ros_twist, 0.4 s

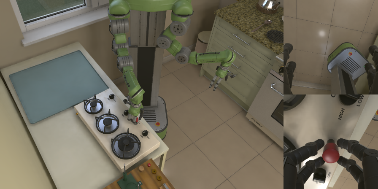R 560 -101 918, 0 0 -100, -82 58 0, 21, tips 18 -18 147, 18 19 147, -18 19 147, -18 -19 147. L 228 516 893, 0 0 -100, 66 -75 0, 126, tips 18 74 147, 18 -74 147, -18 -74 147, -18 74 147. Base. Camera 1507 -146 2235, -66 5 -75, 4 100 3

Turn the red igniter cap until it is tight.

right_twist: {linear: {x: 0.000, y: 0.000, z: 0.001}, angular: {x: 0.01, y: 0.01, z: 2.00}}
right_gripper: {position: 0.021}
right_thumb: {thumb_x: 0.000, thumb_y: 0.000, thumb_z: 0.000}
right_index: {index_x: 0.000, index_y: 0.000, index_z: 0.000}
right_middle: {middle_x: 0.000, middle_y: 0.000, middle_z: 0.000}
right_ring: {ring_x: 0.000, ring_y: 0.000, ring_z: 0.000}
left_twist: {linear: {x: 0.000, y: 0.000, z: 0.000}, angular: {x: 0.00, y: 0.00, z: 0.00}}
left_gripper: {position: 0.126}
left_thumb: {thumb_x: 0.000, thumb_y: 0.000, thumb_z: 0.000}
left_index: {index_x: 0.000, index_y: 0.000, index_z: 0.000}
left_middle: {middle_x: 0.000, middle_y: 0.000, middle_z: 0.000}
left_ring: {ring_x: 0.000, ring_y: 0.000, ring_z: 0.000}
cmd_vel: {linear: {x: 0.000, y: 0.000}, angular: {z: 0.000}}
